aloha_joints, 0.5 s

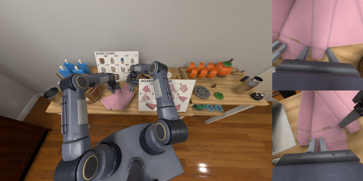R joints 10 76 11 53 -12 76 44, 538 -142 17, -41 33 -85, 64 77 0, 14. L joints -13 75 4 65 -22 49 19, 563 -6 17, -4 -12 -99, 20 97 -12, 62. Torso joints 558. Base. Camera 39 -23 779, 52 -18 -83, -33 -94 0
[-0.234, 1.303, 0.065, 1.127, -0.375, 0.848, 0.329, 0.56, 0.181, 1.322, 0.191, 0.929, -0.207, 1.328, 0.769, 0.12, 0.558, 0.000, 0.000, 0.000]

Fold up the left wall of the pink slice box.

[-0.111, 1.418, 0.234, 0.814, -0.233, 1.242, 0.102, 0.54, 0.183, 1.330, 0.190, 0.934, -0.210, 1.307, 0.766, 0.12, 0.557, 0.000, 0.000, -0.001]
